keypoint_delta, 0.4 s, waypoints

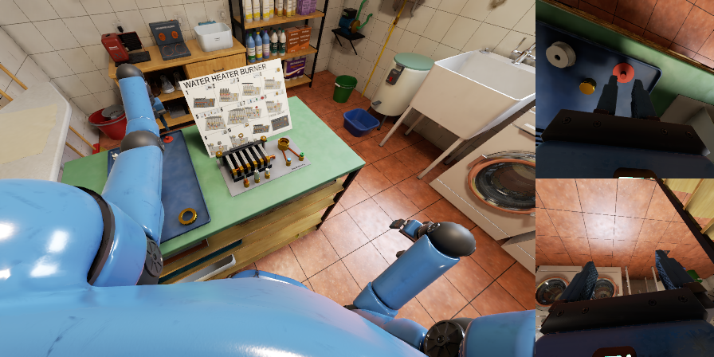R 480 611 185, 30 90 31, -70 -1 71, 94. L -468 527 633, 0 100 0, 81 0 59, 26. Base. Camera 1465, 0 82 57, 100 0 0

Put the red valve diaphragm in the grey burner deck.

R500500500 L499544498 B500500500
